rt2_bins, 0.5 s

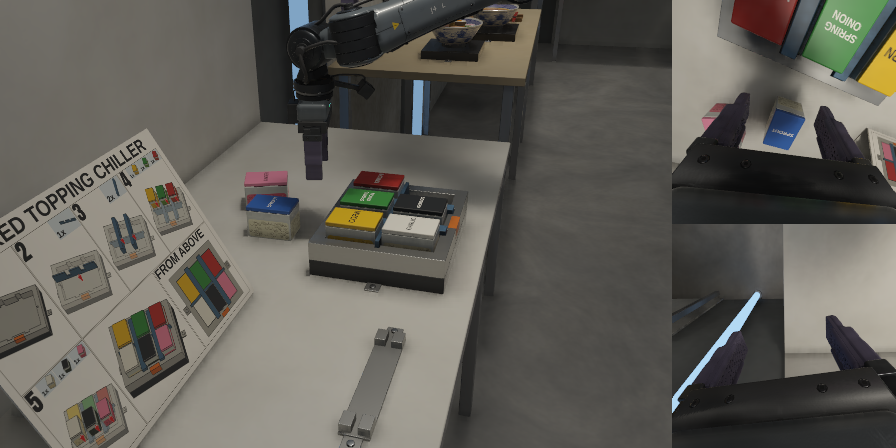R 255 -194 296, 0 0 -100, 0 100 0, 94. L 252 358 134, 0 0 -100, -4 100 0, 78. Base. Camera 58 1447 594, 13 -87 -47, -99 -14 -2

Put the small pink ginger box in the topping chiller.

0 128 128 128 128 128 128 0 200 71 117 127 129 149 45 128 128 128
